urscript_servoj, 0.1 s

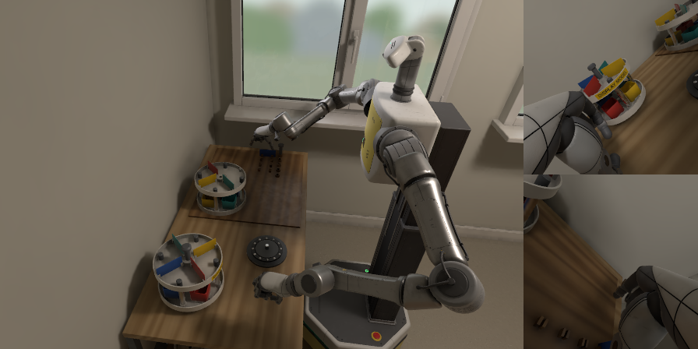R joints 17 65 -49 112 10 -68 68, 569 -447 136, 1 -27 -96, 98 -19 7, 72, tips 9 -9 133, 16 111 135, 7 47 80, -11 43 71. L joints -26 73 -14 120 26 -19 36, 440 476 148, 20 -5 -98, -94 27 -21, 12, tips 16 -31 122, 18 -72 124, 7 -47 80, -11 -43 71. Torso joints 811. Base. Camera 394 1145 1129, 9 -80 -59, -99 -12 2
servoj([0.3043, 1.1373, -0.8472, 1.9578, 0.1764, -1.1842, 1.1907]) # right
rq_move(78) # right
set_thumb([0.009, -0.009, 0.133]) # right
set_index([0.016, 0.111, 0.135]) # right
set_middle([0.007, 0.047, 0.080]) # right
set_ring([-0.011, 0.043, 0.071]) # right
servoj([-0.4592, 1.2735, -0.2398, 2.0918, 0.4550, -0.3307, 0.6232]) # left
rq_move(225) # left
set_thumb([0.016, -0.031, 0.122]) # left
set_index([0.018, -0.072, 0.124]) # left
set_middle([0.007, -0.047, 0.080]) # left
set_ring([-0.011, -0.043, 0.071]) # left
set_torso([0.811])
set_base([0.000, 0.000, 0.0000])

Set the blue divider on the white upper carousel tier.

servoj([0.2465, 1.2343, -0.8576, 1.9137, 0.1604, -1.0144, 1.1386]) # right
rq_move(79) # right
servoj([-0.4600, 1.2763, -0.2377, 2.0943, 0.4561, -0.3328, 0.6251]) # left
rq_move(226) # left
set_thumb([0.016, -0.030, 0.122]) # left
set_middle([0.006, -0.048, 0.080]) # left
set_torso([0.810])
set_base([0.000, 0.000, 0.0002])
